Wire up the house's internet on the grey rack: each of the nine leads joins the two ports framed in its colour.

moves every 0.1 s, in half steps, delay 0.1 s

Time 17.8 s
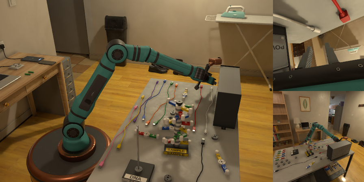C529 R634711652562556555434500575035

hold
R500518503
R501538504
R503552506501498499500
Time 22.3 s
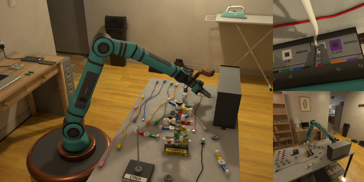C529 R618714607579556474531500595011

hold
hold
R503494500
R508490500
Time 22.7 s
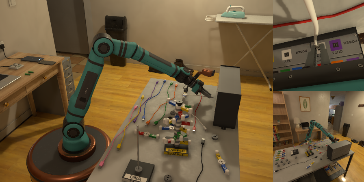C529 R618714607579556474531500595011

R513490498
R513494496
hold
R503496497
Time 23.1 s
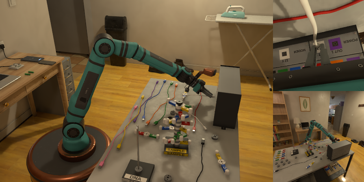C529 R621713607579556474531500595011

hold
hold
hold
R500498497
hold
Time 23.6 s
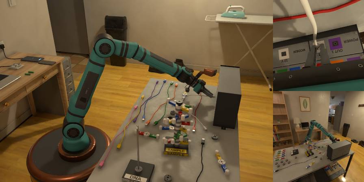C529 R621713607579556474531500595011

R504498496
R507498496
R514498494
R517498494
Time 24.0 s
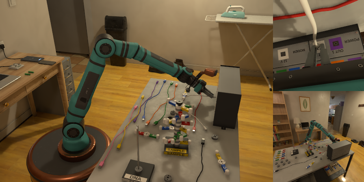C529 R622713606579556474531500595011

R518496493
R520498491
hold
R514496494
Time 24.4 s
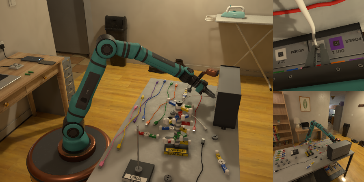C529 R624713606578556474531501595011

hold
hold
hold
R504496499
R497496500
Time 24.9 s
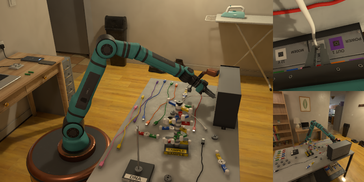C529 R624713606578557474531501595011

R494496500
R496496499500500497500
hold
hold
